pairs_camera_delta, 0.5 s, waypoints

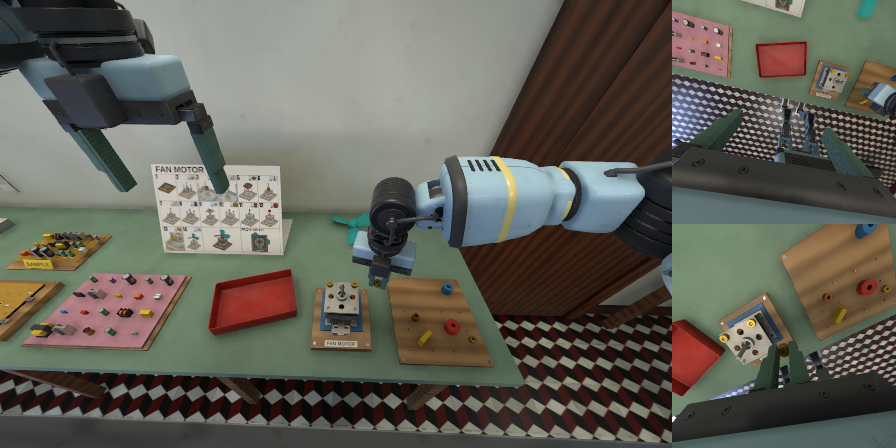R 92 126 493, 1 74 67, 95 19 -23, 14. L -201 -53 273, 0 74 67, 100 2 -2, 110. Base. Head 2 42. Camera 607, 0 -74 -67

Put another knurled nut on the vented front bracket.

R: position x=-84 y=+6 z=-9 rotation rx=-0.4 ry=-43.8 rz=-39.1 grip=-3 | L: position x=+0 y=+0 z=+0 | base forward=+0 left=+0 turn_left=+0.0
